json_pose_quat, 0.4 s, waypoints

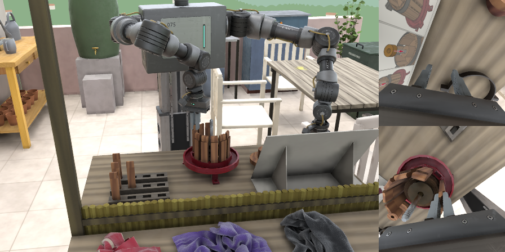R 322 -12 188, -1 0 -100, -60 -80 0, 8. L 455 479 50, 0 0 -100, -99 -12 0, 48. Base. Camera 1662 -349 802, -89 21 -41, 23 97 -2
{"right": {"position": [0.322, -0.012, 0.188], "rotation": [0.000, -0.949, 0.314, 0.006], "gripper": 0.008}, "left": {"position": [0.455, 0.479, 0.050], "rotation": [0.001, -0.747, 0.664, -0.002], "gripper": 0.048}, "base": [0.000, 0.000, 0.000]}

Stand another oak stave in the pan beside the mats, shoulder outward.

{"right": {"position": [0.322, -0.012, 0.175], "rotation": [0.001, -0.949, 0.314, 0.005], "gripper": 0.024}, "left": {"position": [0.455, 0.480, 0.050]}}
